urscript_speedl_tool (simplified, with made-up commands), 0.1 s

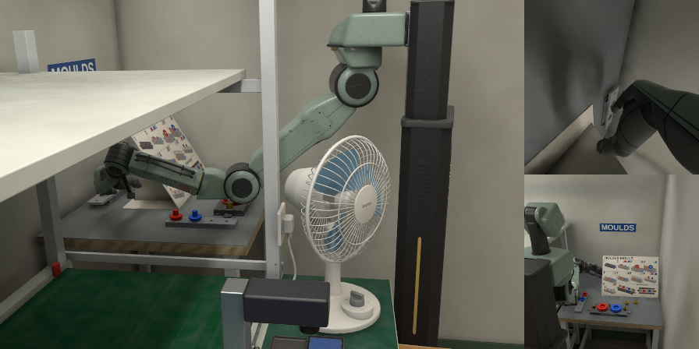R -453 495 1616, 26 44 86, -95 27 16, 44, tips 19 12 149, 19 99 150, 8 52 90, -13 48 79. Base. Camera 1371, -1 27 96, 100 3 0

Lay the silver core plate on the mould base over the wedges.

speedl(in_tool([-0.042, 0.081, 0.046, -0.09, 0.09, 0.21]), a=5)
rq_move(157)
set_thumb([0.000, 0.000, 0.000])
set_index([0.000, 0.000, 0.000])
set_middle([0.000, 0.000, 0.000])
set_ring([0.000, 0.000, 0.000])
set_base([0.000, 0.000, 0.00])
